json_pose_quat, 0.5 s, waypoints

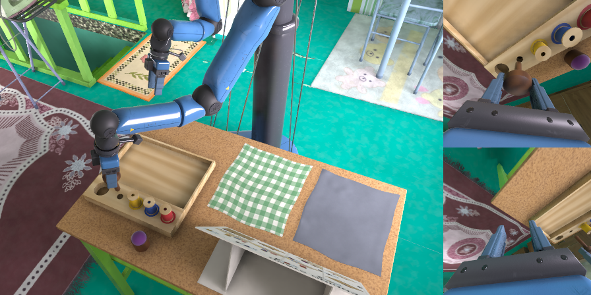R 368 -80 145, 37 14 -92, -1 99 15, 50. L 653 222 148, 19 -5 -98, 20 98 -1, 54. Base. Camera 665 978 1056, -30 -57 -77, -86 51 -4
{"right": {"position": [0.368, -0.080, 0.145], "rotation": [0.187, 0.008, 0.979, 0.074], "gripper": 0.050}, "left": {"position": [0.653, 0.222, 0.148], "rotation": [0.099, 0.098, 0.990, -0.017], "gripper": 0.054}, "base": [0.000, 0.000, 0.000]}

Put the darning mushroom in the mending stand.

{"right": {"position": [0.366, -0.082, 0.145], "rotation": [0.151, -0.001, 0.989, 0.001]}, "left": {"position": [0.656, 0.224, 0.135], "rotation": [0.103, 0.099, 0.990, -0.015], "gripper": 0.044}, "base": [0.000, 0.000, -0.001]}
